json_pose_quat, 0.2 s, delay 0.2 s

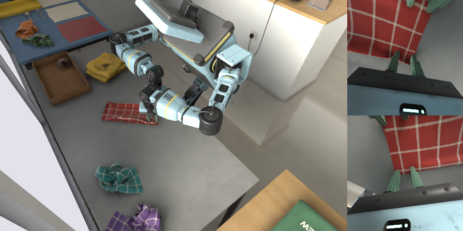R 394 39 15, 7 6 -100, 77 -64 2, 28. L 470 122 19, -7 -6 -100, -76 65 1, 29. Base. Camera 845 805 954, -39 -52 -76, -80 60 0
{"right": {"position": [0.394, 0.039, 0.015], "rotation": [0.010, -0.905, -0.423, -0.045], "gripper": 0.028}, "left": {"position": [0.470, 0.122, 0.019], "rotation": [0.043, 0.421, -0.906, 0.014], "gripper": 0.029}, "base": [0.000, 0.000, 0.000]}

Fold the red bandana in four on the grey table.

{"right": {"position": [0.395, 0.040, 0.013]}, "left": {"position": [0.470, 0.122, 0.016]}}
